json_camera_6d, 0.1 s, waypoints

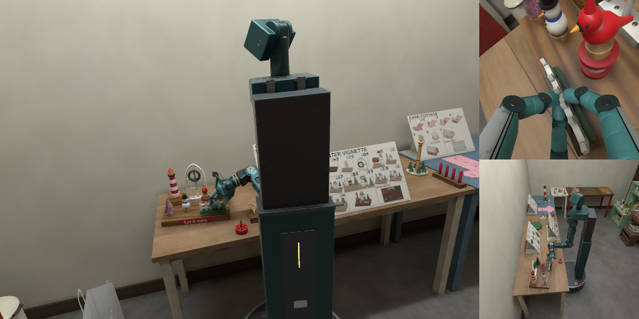R -130 217 1398, -60 72 36, 69 24 68, 4, tips 0 -9 151, 12 7 152, -6 4 151. Base. Camera 783, -10 -93 -36
{"arm": {"position": [-0.130, 0.217, 1.398], "rotation": [-0.401, -0.654, 0.641, 0.692, 0.242, 0.680], "gripper": 0.004, "thumb": [0.000, -0.009, 0.151], "index": [0.012, 0.007, 0.152], "middle": [-0.006, 0.004, 0.151]}, "base": [0.000, 0.000, 0.000]}

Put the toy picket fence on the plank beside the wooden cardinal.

{"arm": {"position": [-0.129, 0.227, 1.402], "rotation": [-0.395, -0.664, 0.635, 0.697, 0.234, 0.678], "gripper": 0.000, "thumb": [0.002, -0.004, 0.148], "index": [-0.010, -0.002, 0.138], "middle": [0.007, 0.003, 0.145]}, "base": [0.000, 0.000, 0.000]}
